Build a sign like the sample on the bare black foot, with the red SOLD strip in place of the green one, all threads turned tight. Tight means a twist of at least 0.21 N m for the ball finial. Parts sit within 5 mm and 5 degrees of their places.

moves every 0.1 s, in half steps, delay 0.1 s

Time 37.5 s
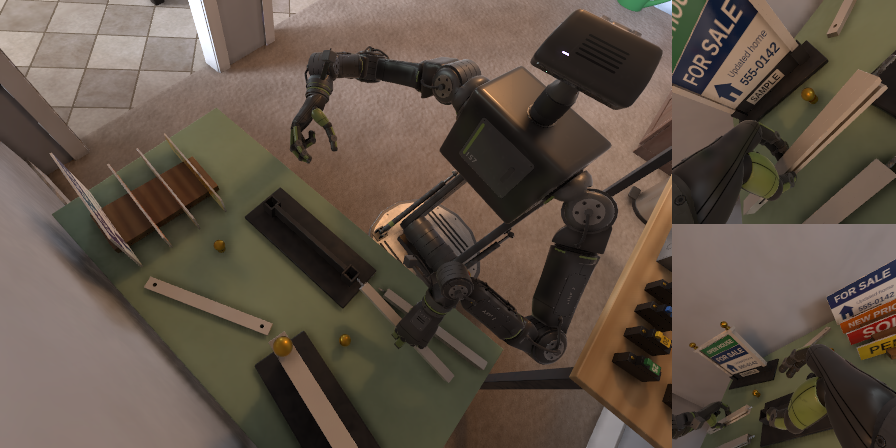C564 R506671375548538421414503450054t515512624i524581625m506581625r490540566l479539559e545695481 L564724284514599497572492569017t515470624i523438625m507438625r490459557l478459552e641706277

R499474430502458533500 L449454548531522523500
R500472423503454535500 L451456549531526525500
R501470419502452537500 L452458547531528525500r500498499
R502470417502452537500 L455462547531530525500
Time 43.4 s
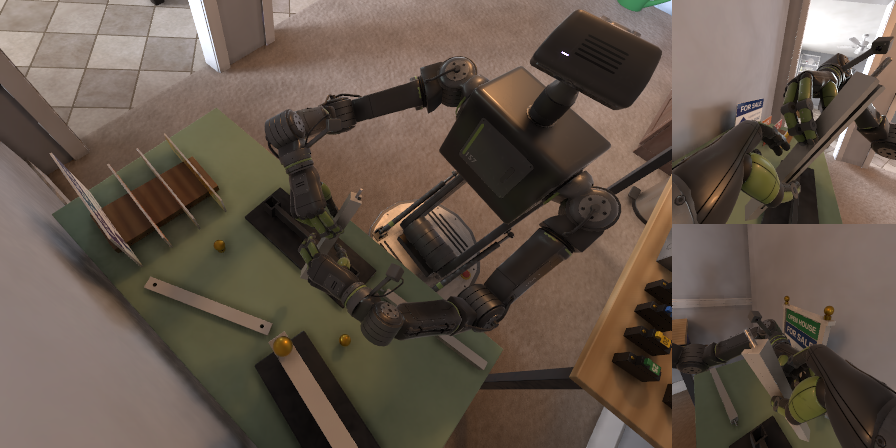C564 R516670328559576473491473404018t516529624i523562626m506562626r490543556l478542551e519685419 L511684323494556583594532486046t515484624i524423626m506423625r490459565l478461559e604699293

L502492489
L503488481r500500501
R493500510501502498500 L504486469496496502500
R485498519501506496500 L503486459493492507500
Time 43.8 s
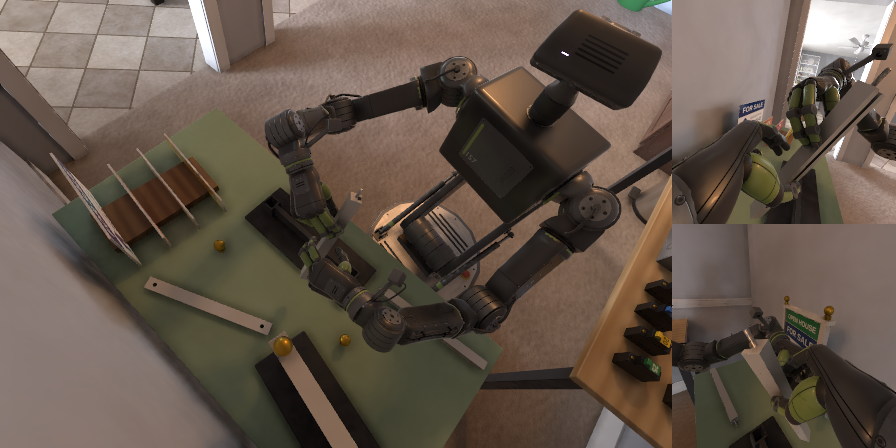C564 R516670328559576473491473404018t516529624i523562626m506562626r490543556l478542551e519685419 L511682319493556583594532486046t515484624i524423626m506423625r490460566l479461559e603697292

R470492535500512493500 L506486451489484517500
R458490549502518489500 L514488447486476522500
R444488563503524485500 L527480448483472522500
R433486573504526483500 L541466453484470521500
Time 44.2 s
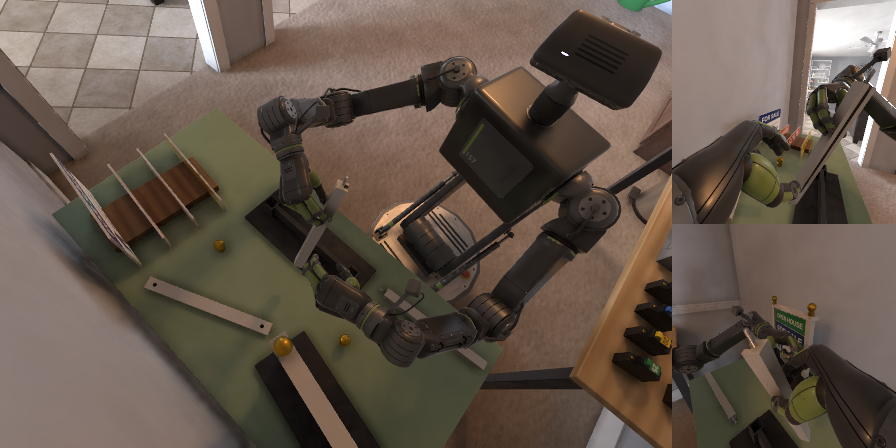C564 R510668334560573469481475405018t516529624i523562626m506562626r490543556l478542551e518685424 L512680309478560577591541494046t515484624i524423626m506423625r490460566l479461560e608698287

R429484578504528483500 L553448460487472516500
R429484578504528483500 L563434467493474510500
R429486578503528481500e496476545 L566426472497478505500
R430486576503528481500 L568424478497482501500
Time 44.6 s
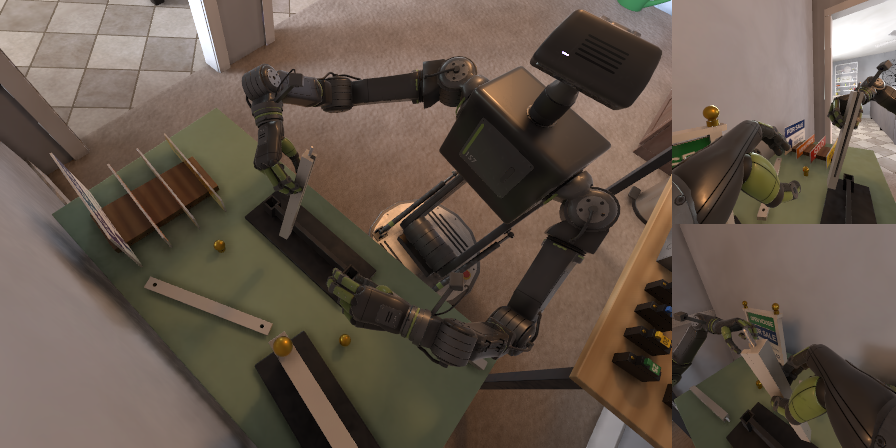C564 R493664352562566457457482412018t516529624i523562626m506562626r490543556l478542551e518683436 L524667298454563563585552510046t515484624i524423626m506423625r490460566l479461560e621701281

R431486575504528483500 L568422480496484499500
R434490571504526483500 L567422482494486501500
R445500562504522486500 L570424481493490507500
R458512549502518489500 L573426484488492511500
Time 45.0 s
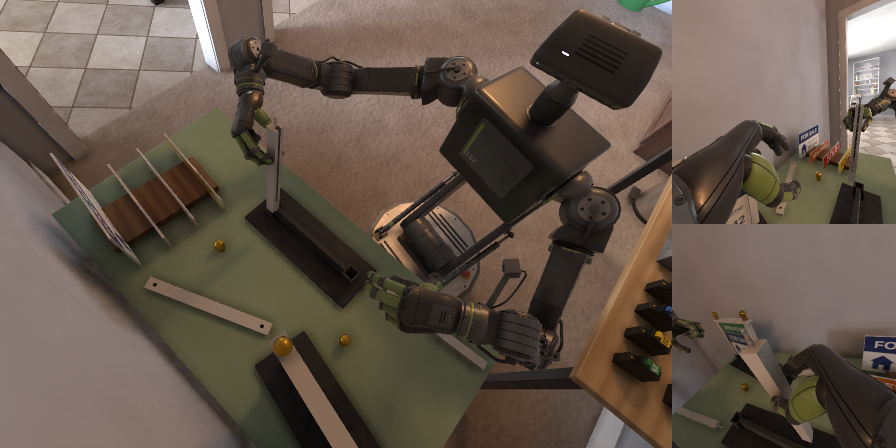C564 R478661367560559446438492422018t516529624i523562626m506562625r490543556l478542551e518678445 L538650293446565554583553519046t515484624i524423626m506423625r490460566l479461560e629695273

R475522531502512494500 L574426486483498518500
R489526517 L574430489479502524500
R496522507500502500500 L568440492478506526500
R499516504 L557452494481508526500
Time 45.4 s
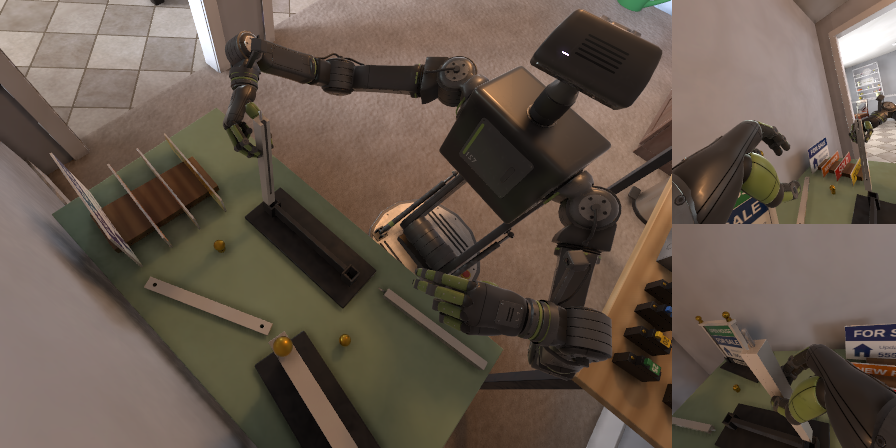C564 R473665372559557442432496427018t516529624i523562626m506562625r490543556l478542551e519679448 L554634289436562545573567512046t515484624i524423626m506423625r490460566l479461560e636689268

R501510503500500500500 L540466498487508520500
L523482501492506512500
L511492502
Rt502527490 L503498502499500502500
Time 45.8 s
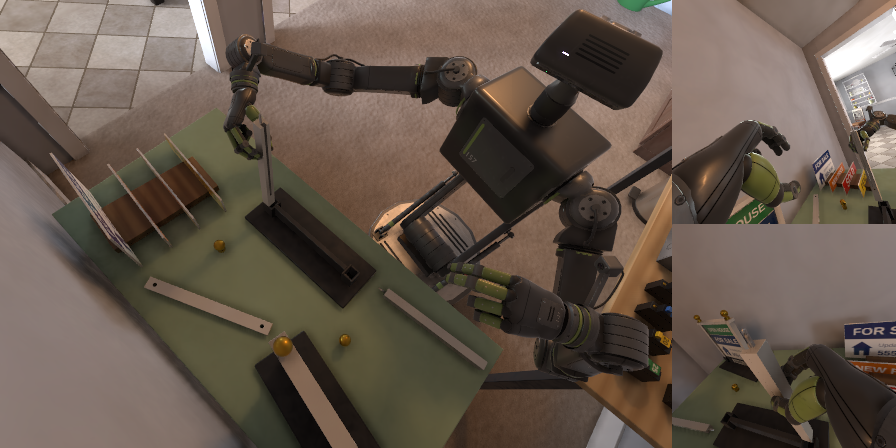C564 R472667372559557442432496427018t516529624i523562626m506562625r490543556l478542551e519680449 L561627288430557543564576502046t515484624i524423626m506423625r490460566l479461560e639689267

hold
hold
R502504504501500498500
R502506504502498497500
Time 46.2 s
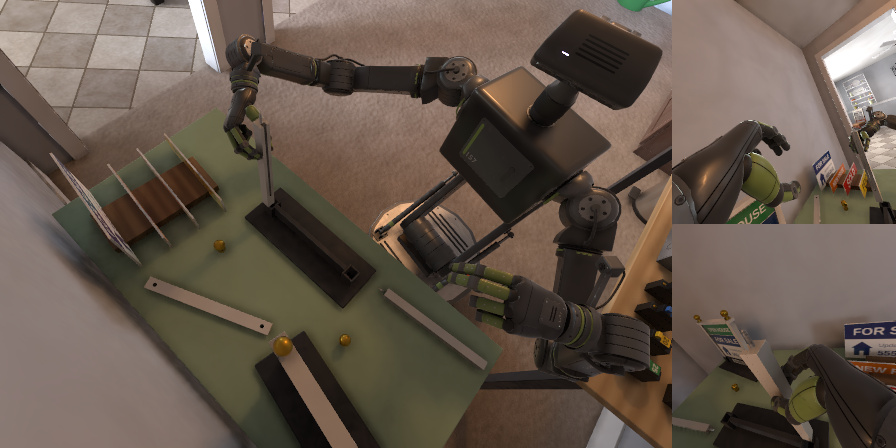C564 R473667372559557442432496427018t515529624i523562626m506562625r490543556l478542551e519680449 L561627287430557543564577502046t515484624i524423626m506423625r490460566l479461560e639689267

R502512504505498496500
R501516503505498496500
R501520503
R501518503
